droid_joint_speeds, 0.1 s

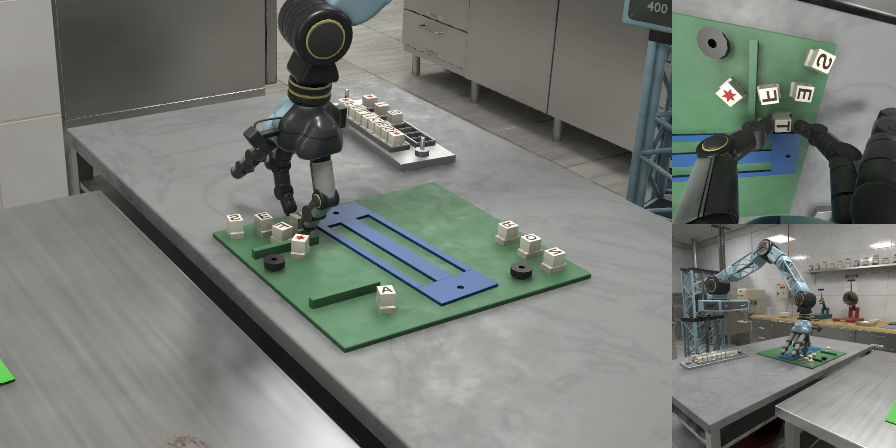R joints 4 62 -22 77 17 44 75, 821 -263 46, -3 -12 -99, -21 -97 12, 25, tips 0 -25 176, 30 122 159, 0 23 178, -30 123 159. Torso joints 653. Camera 1883 733 702, -68 -60 -42, -66 75 2

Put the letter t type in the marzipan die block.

[0.01, 0.03, 0.00, -0.03, 0.00, 0.00, 0.00, 0.83, 0.000, 0.000, 0.000, 0.000, 0.014, -0.014, 0.000, 0.000, 0.000, 0.000, 0.000, 0.000, -0.001]
